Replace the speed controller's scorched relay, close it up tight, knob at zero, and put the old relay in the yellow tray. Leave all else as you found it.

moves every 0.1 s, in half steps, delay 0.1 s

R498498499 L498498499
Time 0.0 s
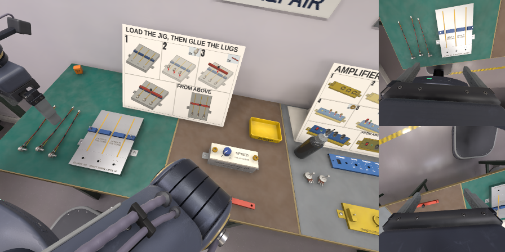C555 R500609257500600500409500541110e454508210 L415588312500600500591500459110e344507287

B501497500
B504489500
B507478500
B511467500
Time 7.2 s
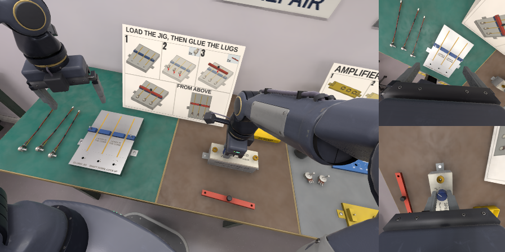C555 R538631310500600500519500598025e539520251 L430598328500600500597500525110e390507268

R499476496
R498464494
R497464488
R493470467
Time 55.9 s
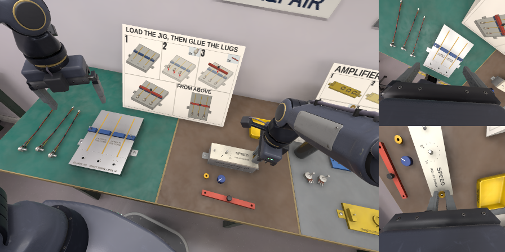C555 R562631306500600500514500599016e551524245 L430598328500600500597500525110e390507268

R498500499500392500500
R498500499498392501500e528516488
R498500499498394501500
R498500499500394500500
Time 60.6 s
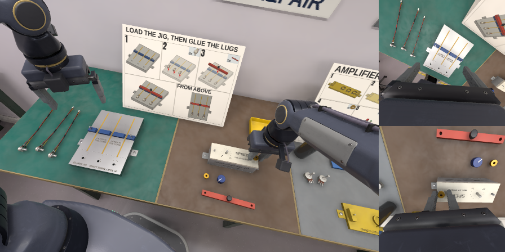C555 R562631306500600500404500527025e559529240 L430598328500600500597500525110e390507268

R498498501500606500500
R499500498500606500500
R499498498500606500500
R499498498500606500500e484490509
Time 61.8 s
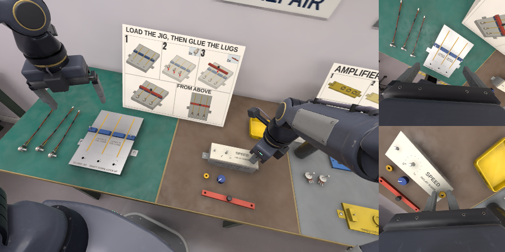C555 R562631306500600501585500553025e545522248 L430598328500600500597500525110e390507268

R499500498500524500500
hold
R499498498500500500475
hold
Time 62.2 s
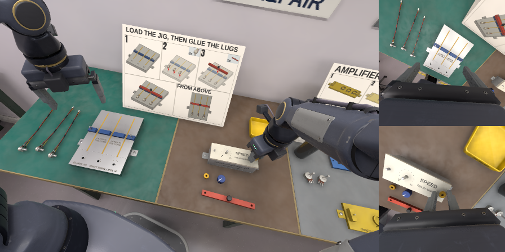C555 R562631306500600500594500535025e544522248 L430598328500600500597500525110e390507268

hold
hold
hold
hold
R497498497500492500500
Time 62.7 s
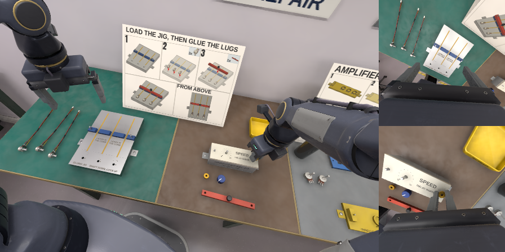C555 R562631306500600500594500535016e544522248 L430598328500600500597500525110e390507268

R497498497500456500500
R497498497500418500500
R497498497500398500500
R497498497500394500500
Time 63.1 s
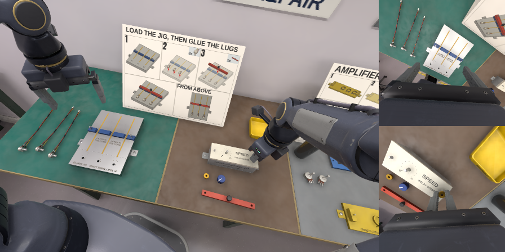C555 R562631306500600501579500562016e546522247 L430598328500600500597500525110e390507268

R498498499500392500500
R498498499500392500500e528512488
R498498499500394500500
R498498499500396500500
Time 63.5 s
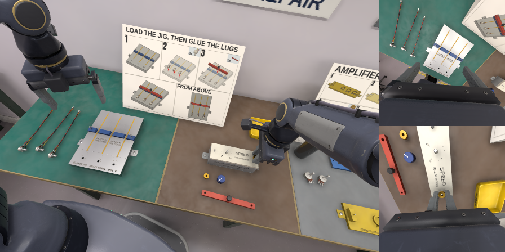C555 R562631306500600500504500600016e553525244 L430598328500600500597500525110e390507268

R498498499500394500500
R498498499500394500500e525516487
R498498499500394500500
R498498499500396500500
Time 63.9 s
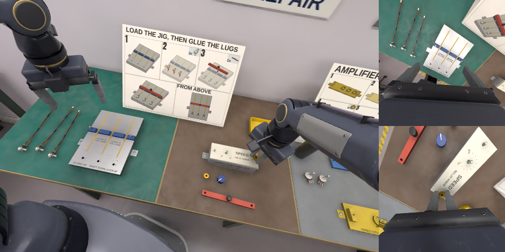C555 R562631306500600500433500574016e557528241 L430598328500600500597500525110e390507268

R498498499500394500500
R498498499500396500500
R496498499500394500500
R496498499500394500500e524520489
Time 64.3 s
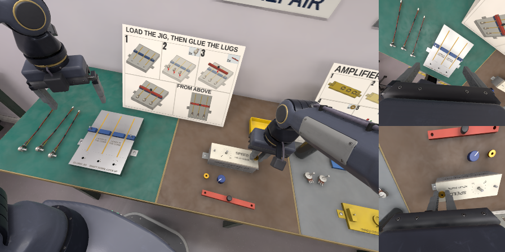C555 R562631306500600500400500506016e561530240 L430598328500600500597500525110e390507268

R496498499500394500500
R496498499500396500500
R496498499500394500500
R496498499500396500500
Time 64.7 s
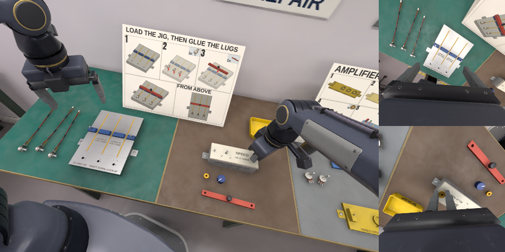C555 R562631306500600500419500441016e565533238 L430598328500600500597500525110e390507268

R496498499500396500500
R496498499501394502500e524524489
R496498499501392502500
R496498499500396500500
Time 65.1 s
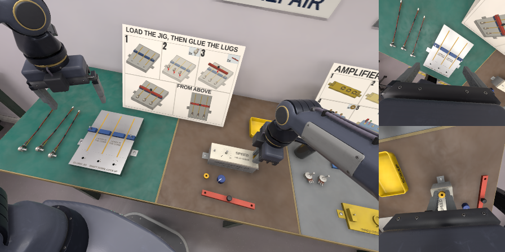C555 R562631306500600500493500400016e570538236 L430598328500600500597500525110e390507268

R496498499500396500500
R496498499501394502500e521526492
R495498497501394502500
R495498497500400500510
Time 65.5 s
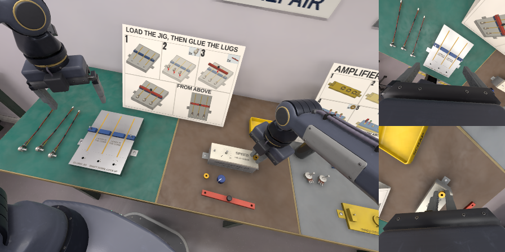C555 R562631306500600500564500423016e574543234 L430598328500600500597500525110e390507268

R495498497500436500509
hold
hold
R498498499
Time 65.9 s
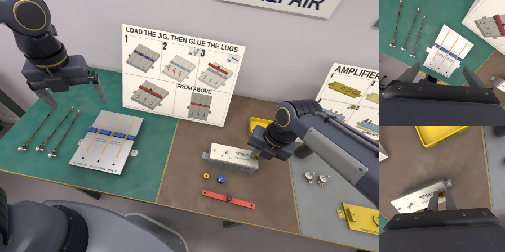C555 R562631306500600500588500453025e574544233 L430598328500600500597500525110e390507268

hold
hold
hold
R499500498500542500500
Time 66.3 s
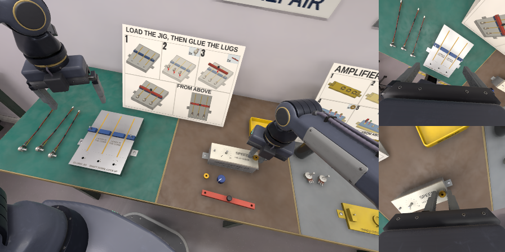C555 R562631306500600500588500452025e574544234 L430598328500600500597500525110e390507268

R499500498500586500500e489488507
R498498499500606500500
R499496498500606500500
R499496498500604500500
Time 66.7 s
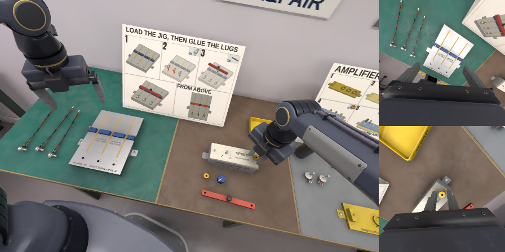C555 R562631306500600500538500407025e571540235 L430598328500600500597500525110e390507268

R499498498500606500500e486482508
R498500499500606500500
R498500499500606500500
R499498498500606500500
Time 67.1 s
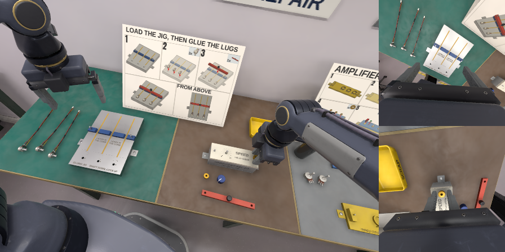C555 R562631306500600500462500408025e568536237 L430598328500600500597500525110e390507268

R499496498500604500500
R499498498500606500500e484486509
R499498498500604500500
R499500498500606500500
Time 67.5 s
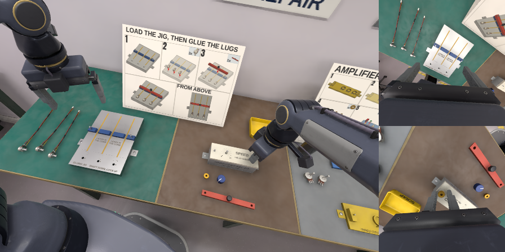C555 R562631306500600500412500452025e565533238 L430598328500600500597500525110e390507268

R498498499500606500500
R498498501500604500500
R499498498500606500500e484488509
R499498498500604500500
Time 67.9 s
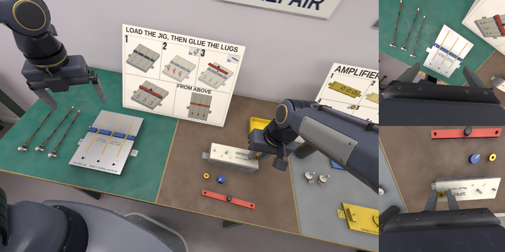C555 R562631306500600500407500537025e559529241 L430598328500600500597500525110e390507268

R499498498500604500500
R498498501500606500500
R498498499500604500500
R499498498500606500500
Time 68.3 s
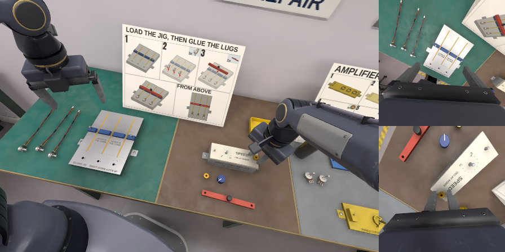C555 R562631306500600500458500591025e555526243 L430598328500600500597500525110e390507268

R499498498500606500500e482492509
R499498498500606500500
R499500498500606500500
R499498498500604500500
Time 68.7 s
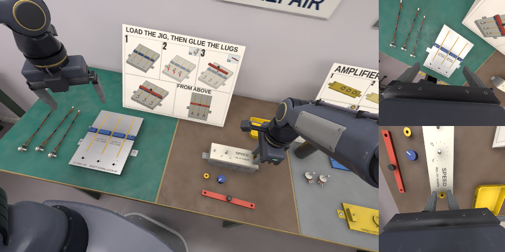C555 R562631306500600500535500594025e550524245 L430598328500600500597500525110e390507268

R498498499500604500500
R499498498500604500500
R499500498500598500500e483494513
R499500498499562498500
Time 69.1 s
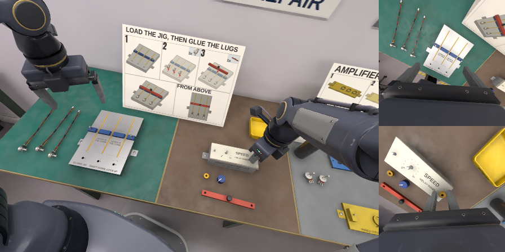C555 R562631306499600500589500545025e545522248 L430598328500600500597500525110e390507268

hold
hold
R499498498502500499475
hold
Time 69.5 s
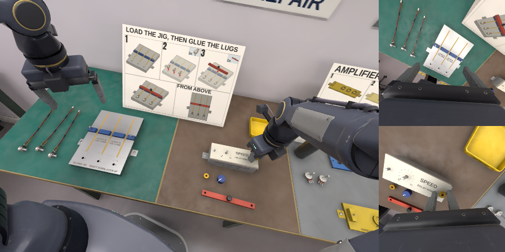C555 R562631306500600500594500535025e544521248 L430598328500600500597500525110e390507268

hold
hold
hold
hold
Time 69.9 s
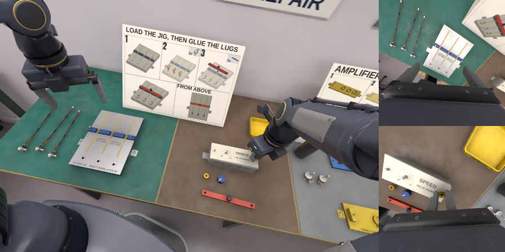C555 R562631306501600501594499535017e544521248 L430598328500600500597500525110e390507268

R497498497498492501500
R497498497498456501500
R497498497500418500500
R497498497501398502500
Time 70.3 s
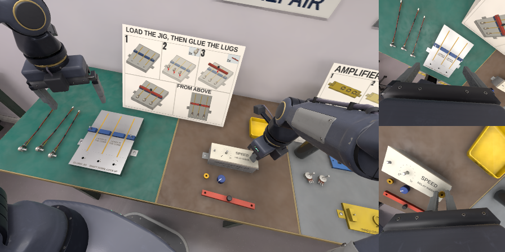C555 R562631306501600501579499561017e546522247 L430598328500600500597500525110e390507268

R497498497498392501500
R498498499498392501500
R498498499498396501500e529516486
R498498499500394500500
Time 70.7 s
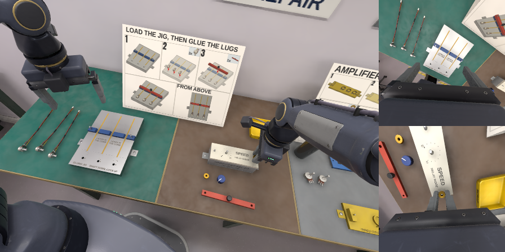C555 R562631306501600500513500599017e551524244 L430598328500600500597500525110e390507268

R498498499500396500500
R498498499500394500500
R498498499500396500500
R498498499498394501500
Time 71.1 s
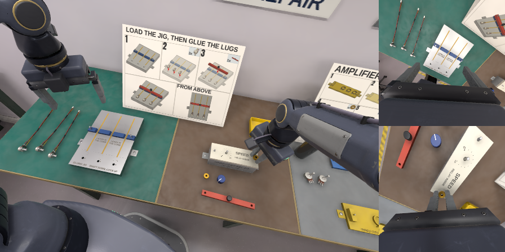C555 R562631306500600501440500580017e556527242 L430598328500600500597500525110e390507268

R498498499498394501500
R498498499500394500500e526518489
R498498499500394500500
R498498499500394500500
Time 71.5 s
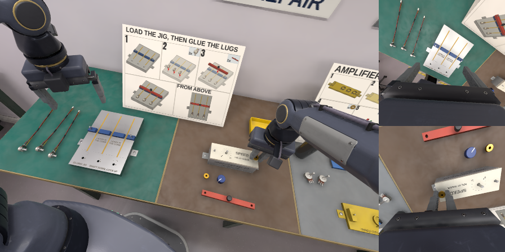C555 R562631306500600500401500515017e561530239 L430598328500600500597500525110e390507268

R496498499500394500500
R496498499500394500500
R496498499500396500500
R496498499500396500500e523522492
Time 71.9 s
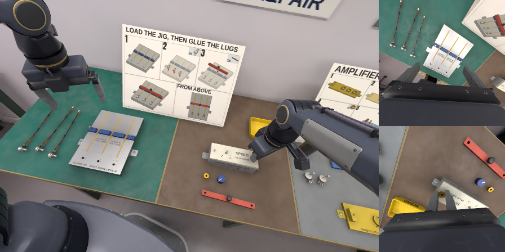C555 R562631306500600500418500442017e564533238 L430598328500600500597500525110e390507268

R496498499500392500500
R496498499500394500500
R496498499500394500500
R496498499500396500500
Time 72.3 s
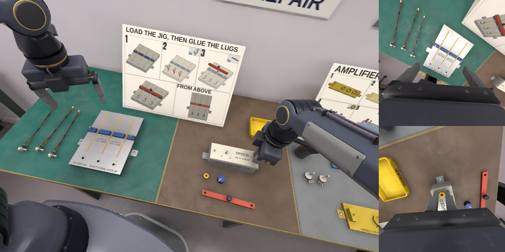C555 R562631306500600500483500401017e569537236 L430598328500600500597500525110e390507268

R496498499500394500500e523524492
R496498499501396502500
R496498499501394502500
R495498497500394500500
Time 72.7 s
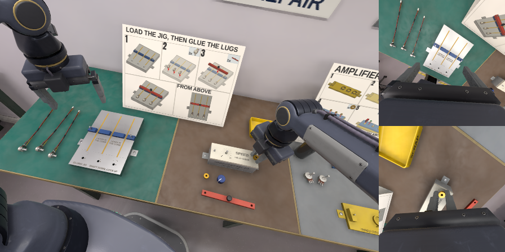C555 R562631306500600500548500412017e572541235 L430598328500600500597500525110e390507268

R495498497500400500510
R495498497500438500508e512520497
hold
R498498499500496500500
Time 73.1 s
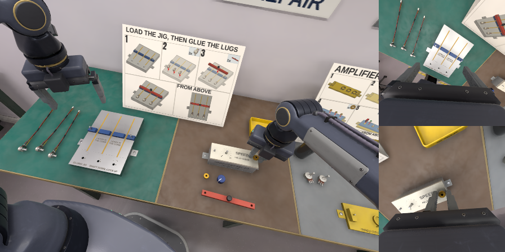C555 R562631306500600500588500452027e575545233 L430598328500600500597500525110e390507268

hold
hold
hold
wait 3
R499500498500544500500
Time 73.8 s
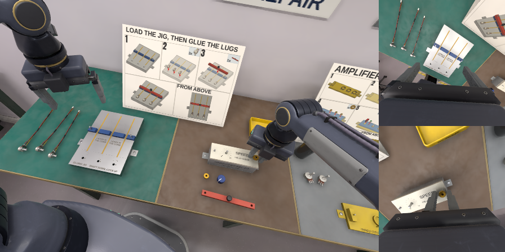C555 R562631306500600500588500452025e575545233 L430598328500600500597500525110e390507268

R499498498500586500500
R498498499500602500500
R499498498500604500500
R498498499500606500500e486482508
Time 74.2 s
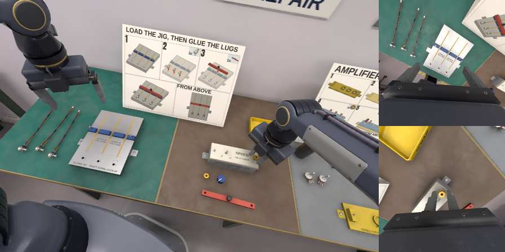C555 R562631306500600500538500407025e571540235 L430598328500600500597500525110e390507268

R499498498500606500500
R499498498500604500500
R498498499500606500500
R498498499502606499500
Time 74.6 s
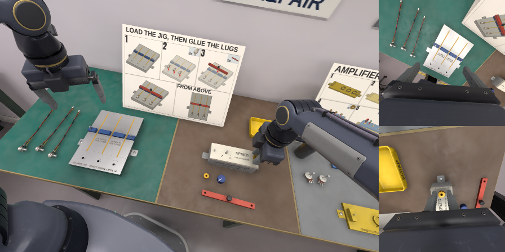C555 R562631306500600500462500407025e568536237 L430598328500600500597500525110e390507268

R499498498500606500500e486486508
R499498498500606500500
R499500498500606500500
R498498499500604500500
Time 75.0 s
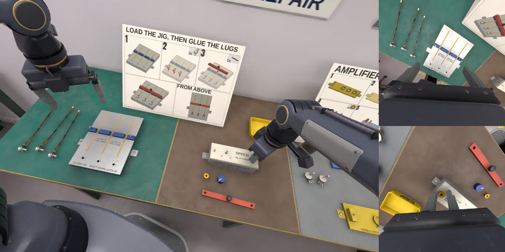C555 R562631306500600500408500461025e564532238 L430598328500600500597500525110e390507268

R498498499500604500500
R500498500500606500500
R499498498500606500500e484490509
R499498498500604500500
